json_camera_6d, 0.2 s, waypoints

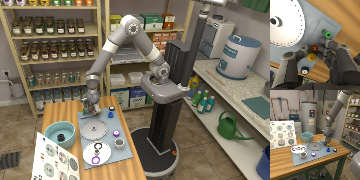R -304 149 1354, -12 82 56, -70 -47 53, 19, tips 0 -22 176, 30 20 178, 0 20 178, -30 20 178. Base. Camera 987, 7 -80 -59
{"arm": {"position": [-0.304, 0.149, 1.354], "rotation": [-0.699, 0.333, -0.633, -0.705, -0.472, 0.530], "gripper": 0.019, "thumb": [0.000, -0.022, 0.176], "index": [0.030, 0.020, 0.178], "middle": [0.000, 0.020, 0.178], "ring": [-0.030, 0.020, 0.178]}, "base": [0.000, 0.000, 0.000]}

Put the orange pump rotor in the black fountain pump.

{"arm": {"position": [-0.304, 0.149, 1.354], "rotation": [-0.699, 0.333, -0.633, -0.705, -0.472, 0.530], "gripper": 0.002, "thumb": [0.000, -0.012, 0.172], "index": [0.030, 0.014, 0.176], "middle": [0.000, 0.014, 0.176], "ring": [-0.030, 0.014, 0.176]}, "base": [0.000, 0.000, 0.000]}
